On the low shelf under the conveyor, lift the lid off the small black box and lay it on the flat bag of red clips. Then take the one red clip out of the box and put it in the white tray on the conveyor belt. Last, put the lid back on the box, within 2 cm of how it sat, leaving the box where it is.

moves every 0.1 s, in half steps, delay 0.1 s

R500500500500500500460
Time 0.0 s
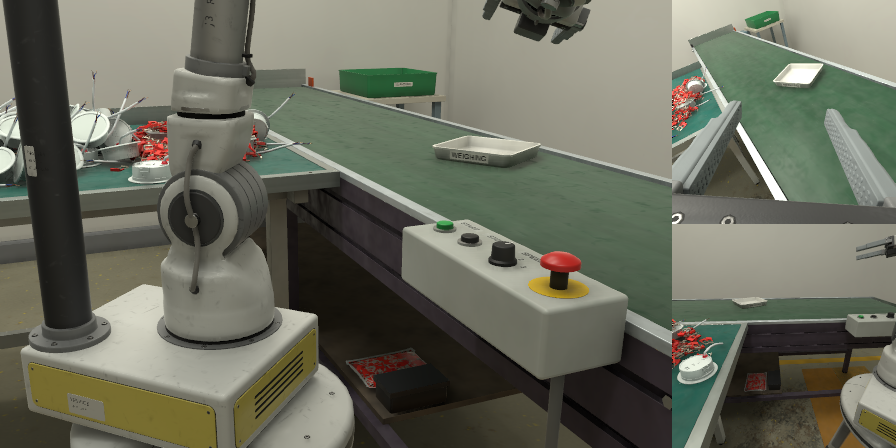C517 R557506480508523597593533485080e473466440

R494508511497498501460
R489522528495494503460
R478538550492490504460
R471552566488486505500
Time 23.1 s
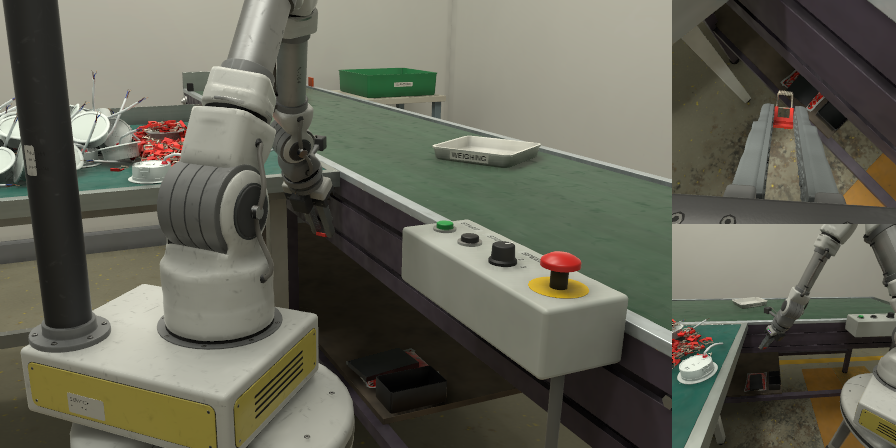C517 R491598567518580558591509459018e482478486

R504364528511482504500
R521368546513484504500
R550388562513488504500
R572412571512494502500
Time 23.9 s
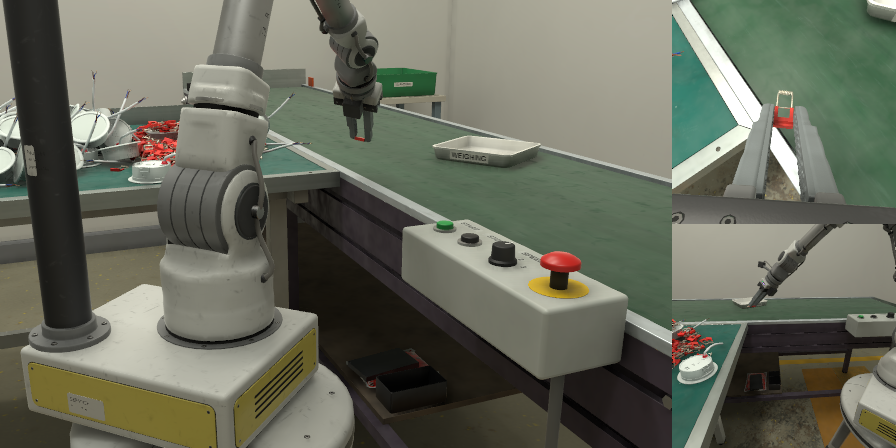C517 R512559589508572569595516473018e478472473

R628498568501506496500e556548568
R626504567500506494500
R627508563500508494500
R626510561501506492500
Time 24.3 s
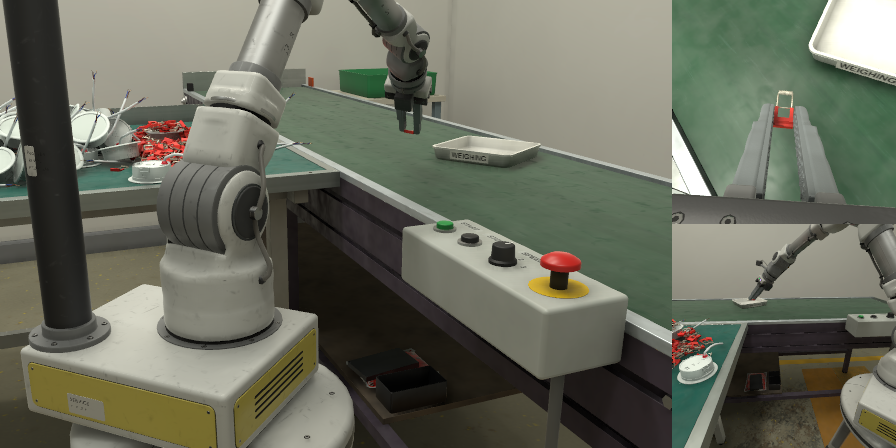C517 R537559602512572569594514470018e489481487

R626510561499506489500
R619510556500506487500
R603512547500506487500
R591512537502506486500
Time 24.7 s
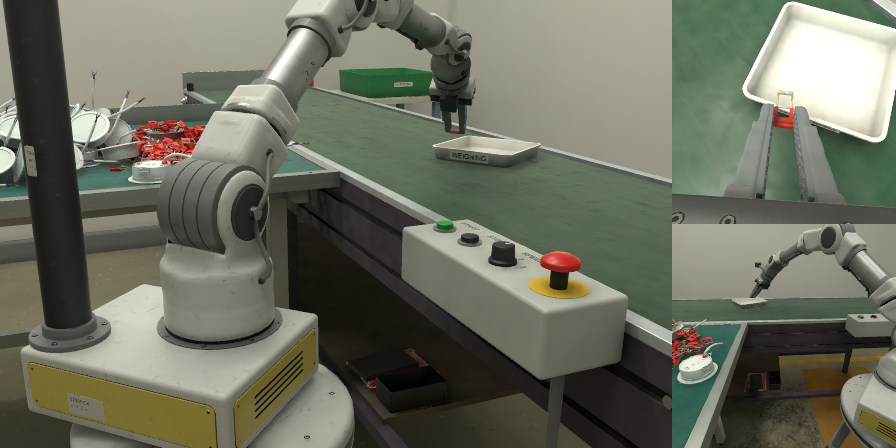C517 R562561614519571567594507466018e499497502

R569512528502504488500
R551510518501504492500
R528506511
hold
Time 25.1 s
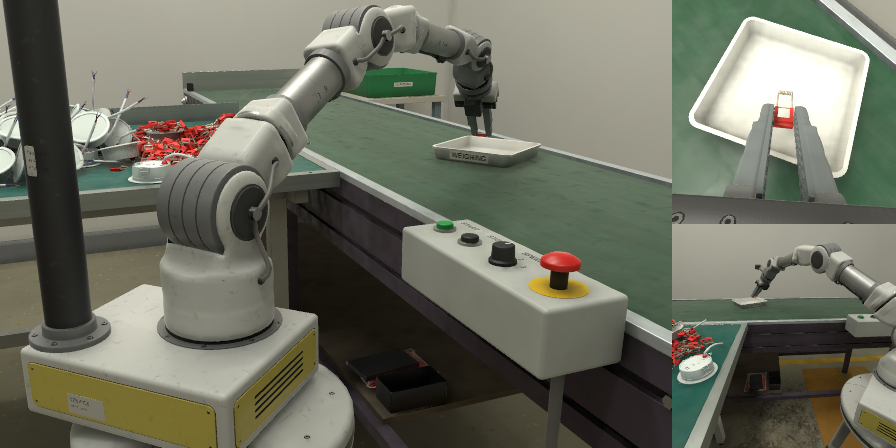C517 R575563619526570566593500463018e505511509

R499498502503500499500
hold
hold
hold
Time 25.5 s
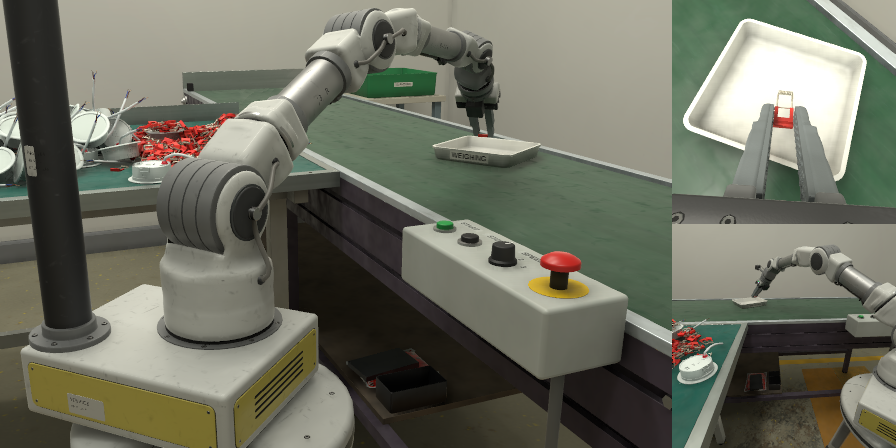C517 R575563619526569567593500463018e506512509

R505514512
R511530524
R513544531
R513540531
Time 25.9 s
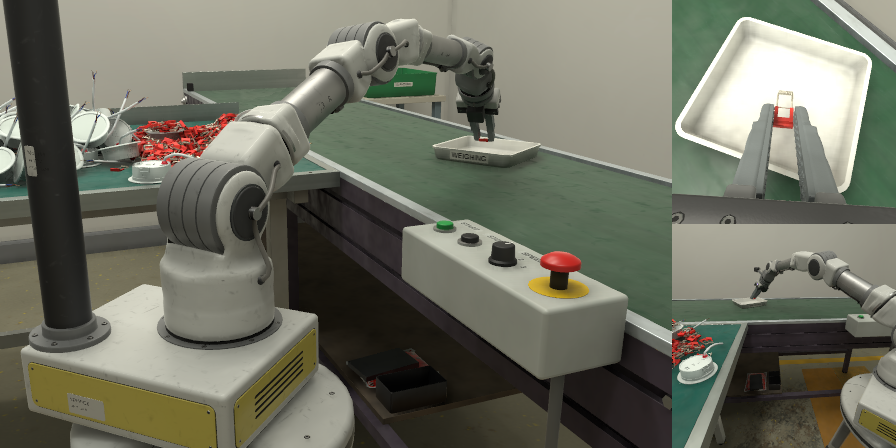C517 R576567622526570567593500463018e507517511

R509536524
R506528514
R502518507
R501516503
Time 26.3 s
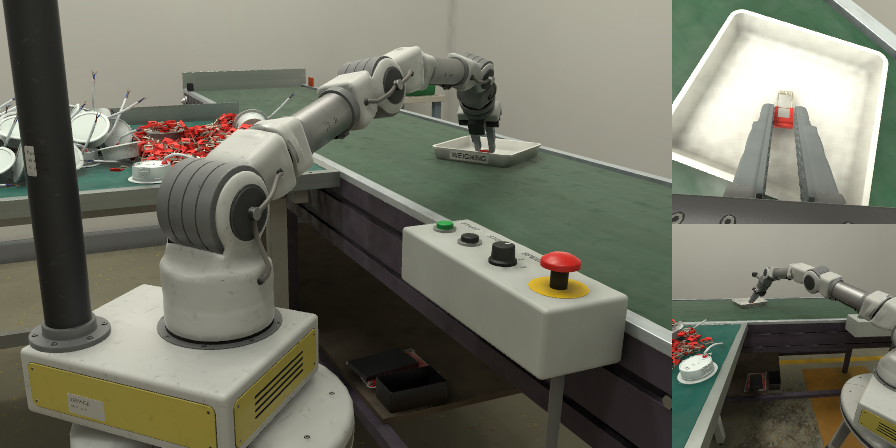C517 R578574626526569567593500463018e510529515

R500510500
hold
hold
hold
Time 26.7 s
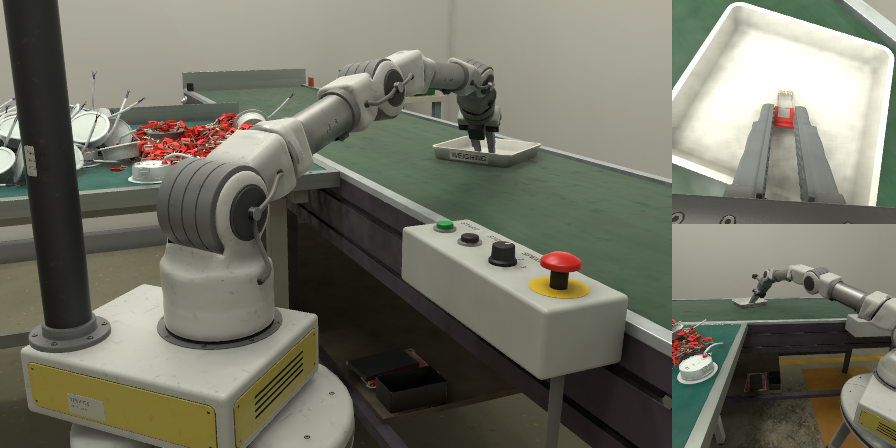C517 R578576627527569567593500463018e510530515

R502498501500500500509
hold
hold
hold
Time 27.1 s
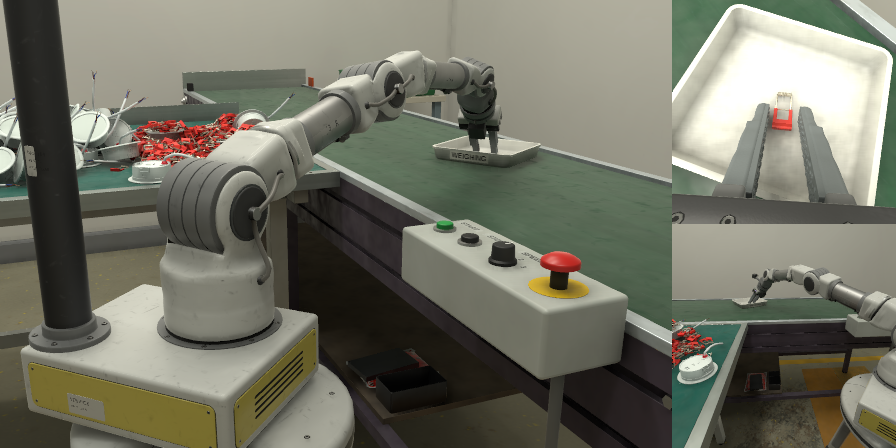C517 R578575627527569567593500463027e511531515

R497490495
R494470486
R479450474498498499500
R455444463496494501500
R425448453495488503500
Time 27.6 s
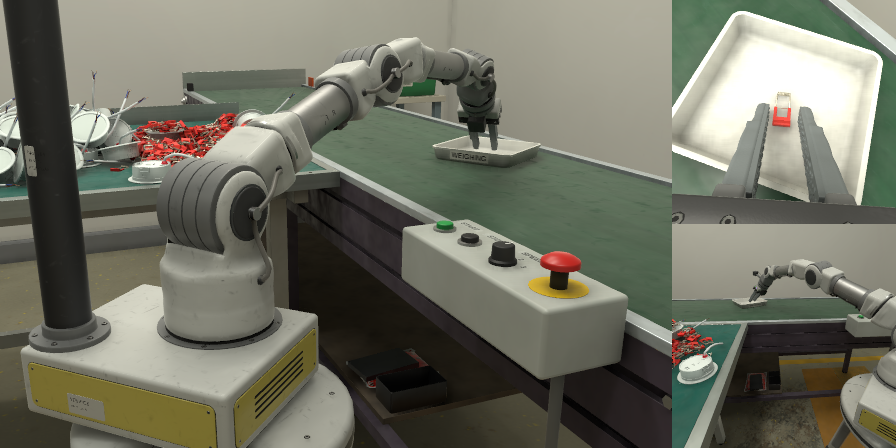C517 R577570624526570567593500463027e508522513

R399460443492482504500
R381476437491478503500
R372482432492476499500
R371486430494476498500
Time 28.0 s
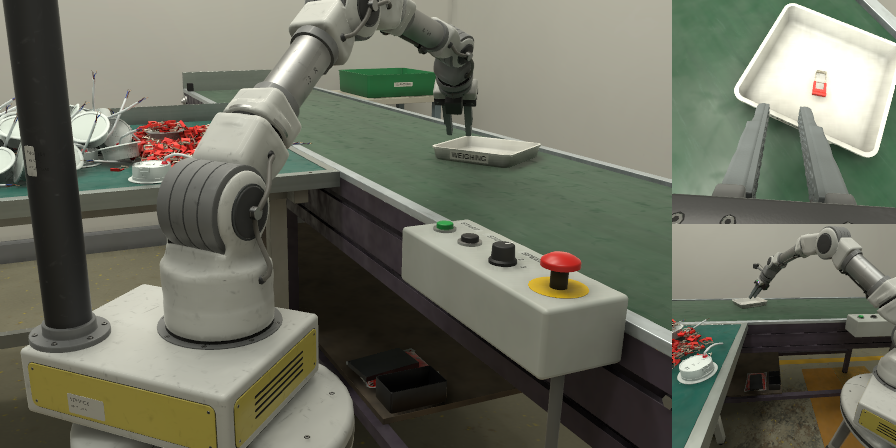C517 R558562613518572567596500474027e499498502

R371486430495476494500
R375490431496478492500e453432422
R372492432497478491500
R373500431497478489500
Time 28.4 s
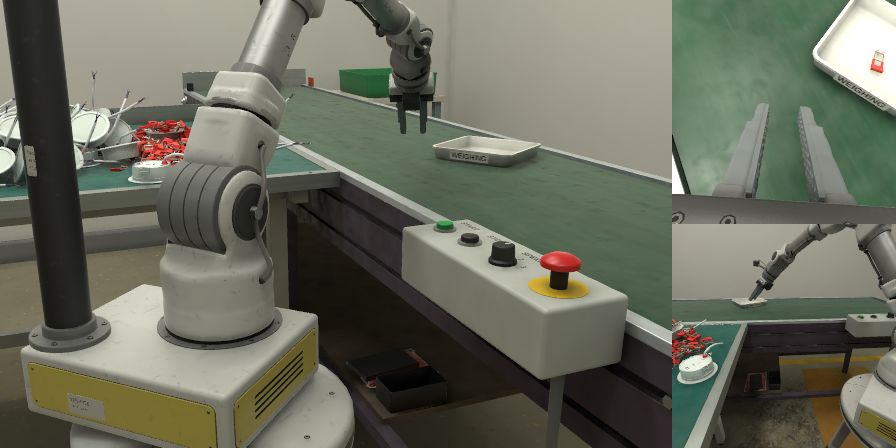C517 R532559599510573567599496489027e488481486

R375508431498478487500
R381522427497478484500
R389538425496478480500
R399564428494480479500
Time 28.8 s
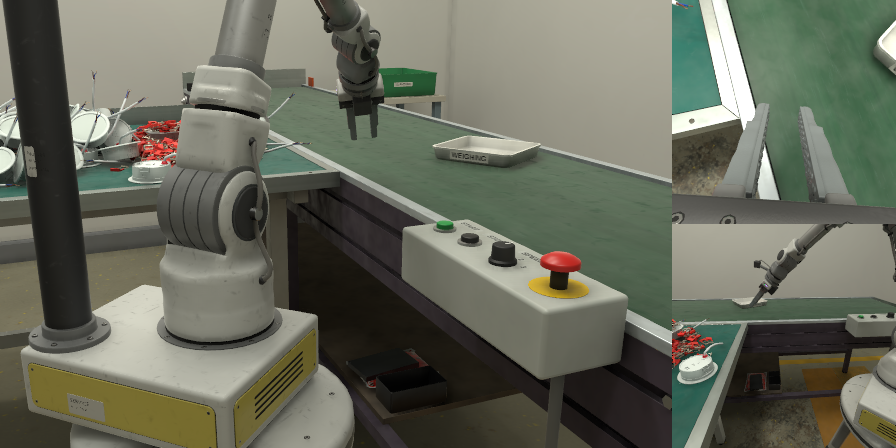C517 R507560585508573568599486504027e478471472

R419588439492482479500
R440612452490486478500
R461632463488490477500
R483640476486494479500
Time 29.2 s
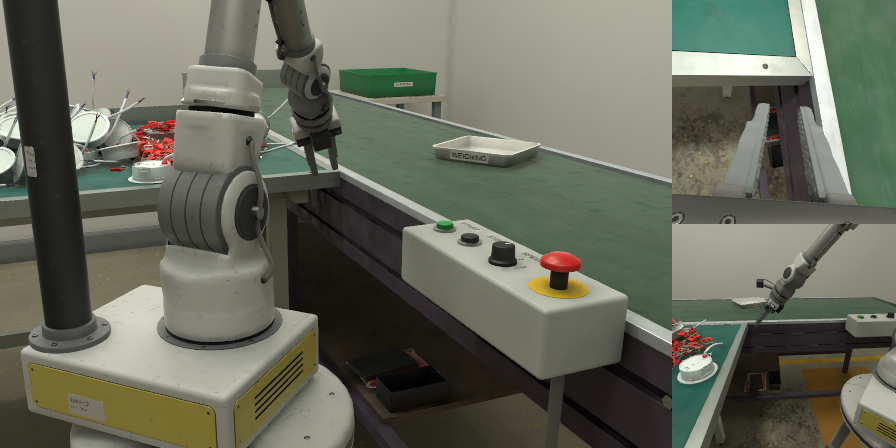C517 R490576572511575565594471518027e473470469

R499644483486498479500e502550612
R512644487486500477500e493566622
R519642491487502475500
R525640500486504470500
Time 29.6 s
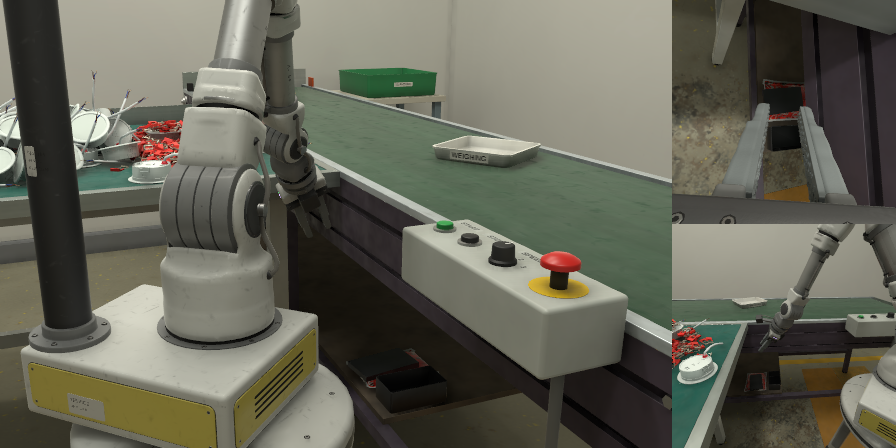C517 R489605568521578559588459523027e474480490

R529640509487506469500
R527636521490506465500
R523632533493506462500
R518628543498506460500
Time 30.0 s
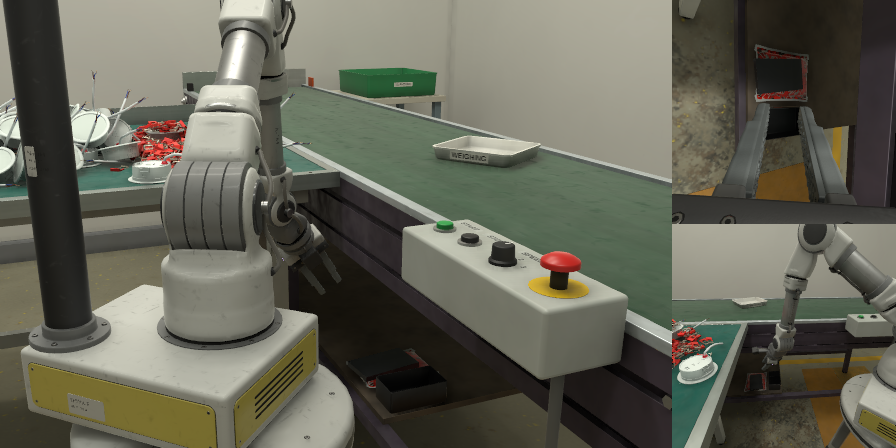C517 R494633570539577551578443525027e467502515

R515628551501506458500e413672569
R513622552501504458500e418682547
R510620549501504458500
R509610538502504461500
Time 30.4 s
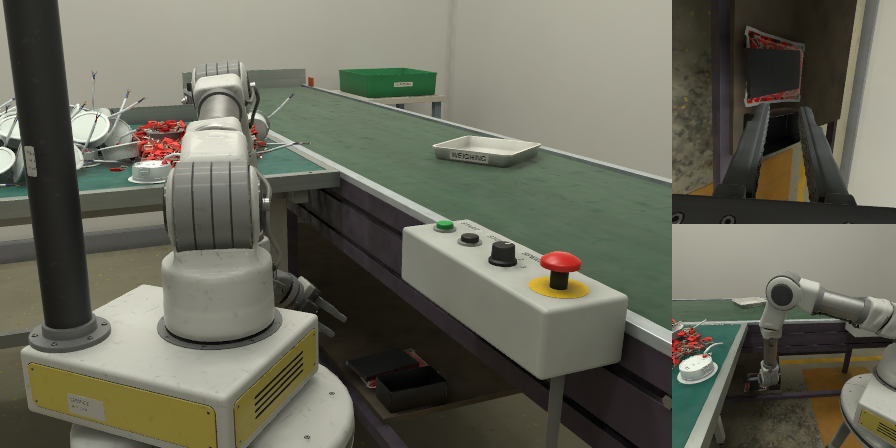C517 R498659579561563548560423524027e450536530

R506598527502504467500
R503578518502504473500
R500560513502504480500
R498538508502502488500
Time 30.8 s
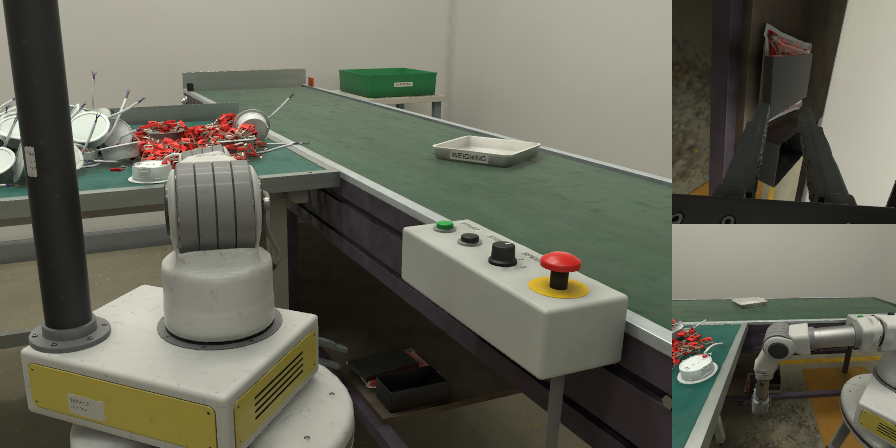C517 R499679585576545546540411522027e444569530

R499516504
hold
R500500500500500500500
hold
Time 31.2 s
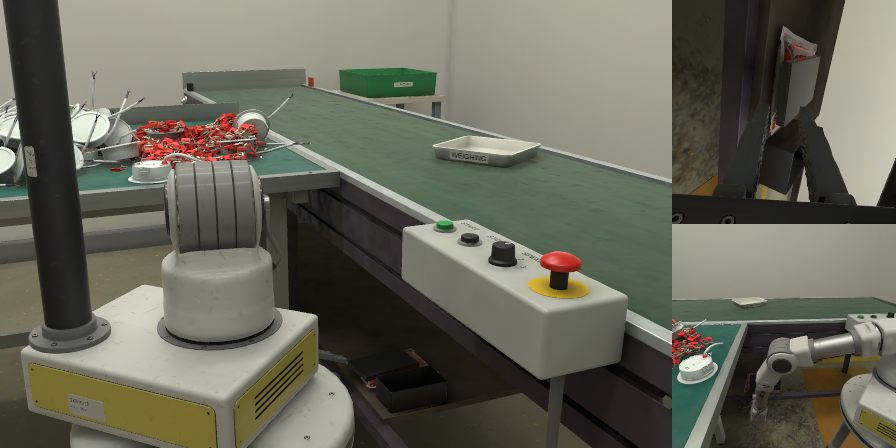C517 R499684586579541546535409521027e444577528

hold
R512508508506502494497
R524516516511502485500
R530522518514502481497
R528518517514500483500
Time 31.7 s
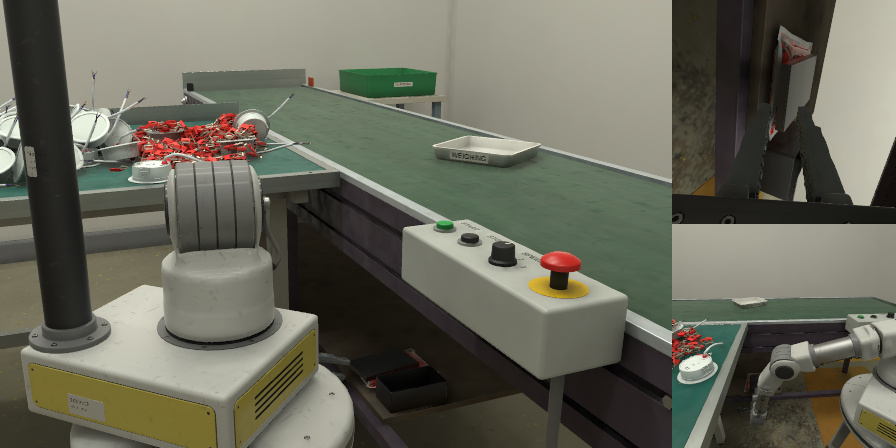C517 R502686588582533546529406516022e445583527

R525514514508500488500
R520508510504500493500
R515504511
R514504509
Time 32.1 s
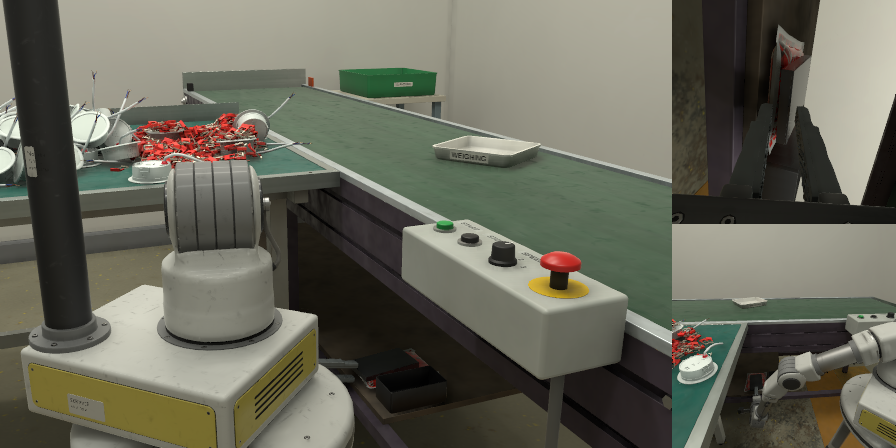C517 R507688590585525547522403511022e449596522

hold
R504500501
hold
hold
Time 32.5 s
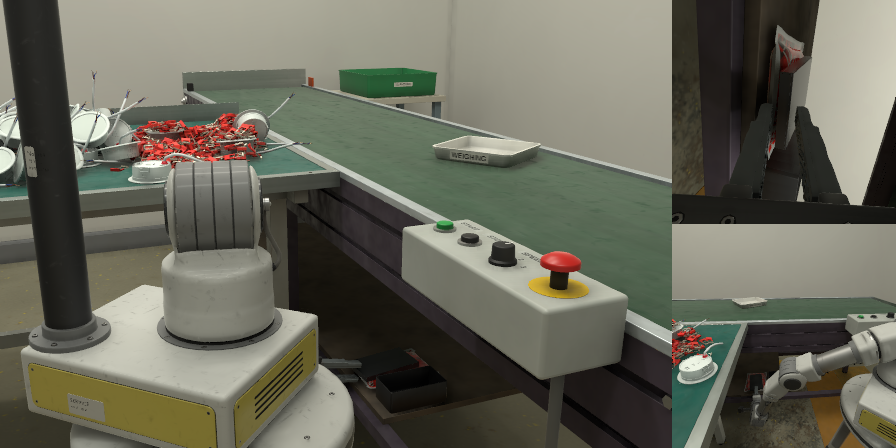C517 R508689591584525548522403511022e450597522

hold
hold
hold
hold
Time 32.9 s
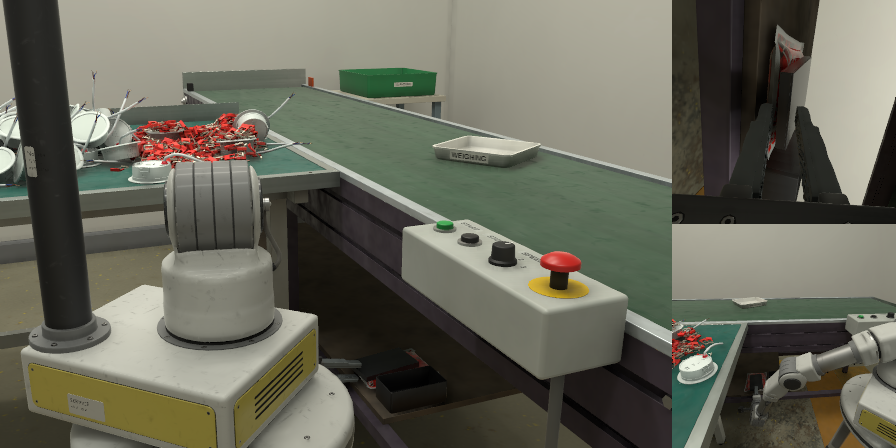C517 R508689591584525548522403511022e450597522

hold
hold
hold
hold
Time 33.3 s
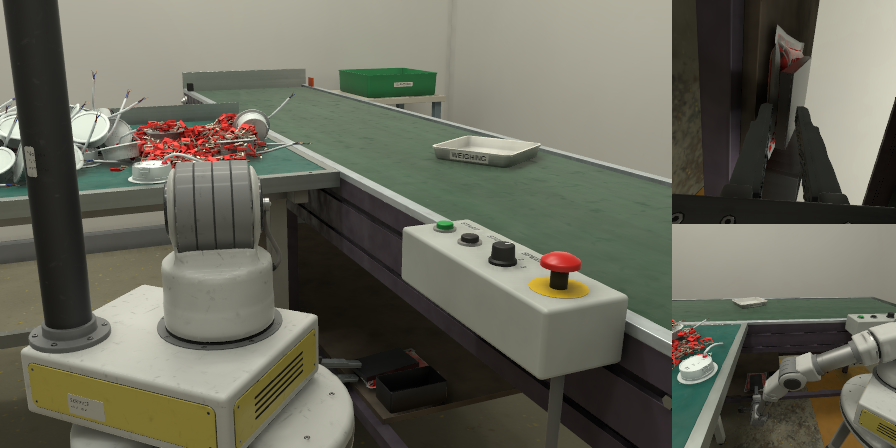C517 R508689591584525548522403511022e450597522

hold
hold
hold
hold
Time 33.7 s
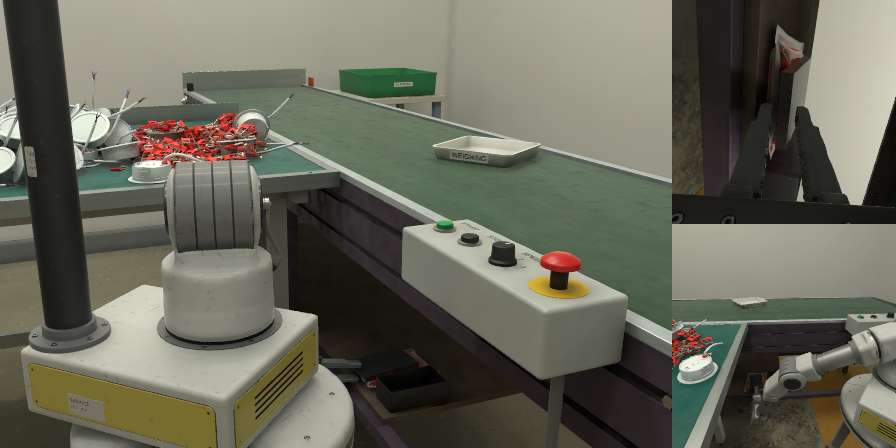C517 R508689591584525548522403511022e450597522

R500500500500500500497
hold
R500500500500500500497
hold
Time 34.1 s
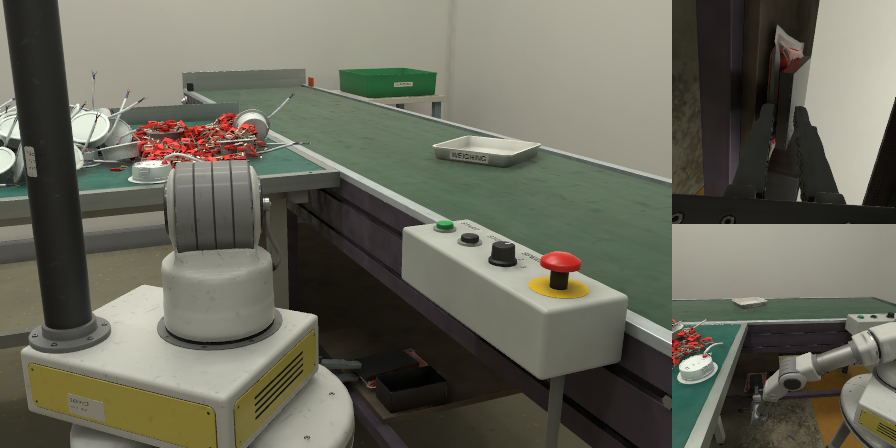C517 R508689591584525548522403511016e450597522

R500500500500500500497
hold
R500500500500500500497
hold
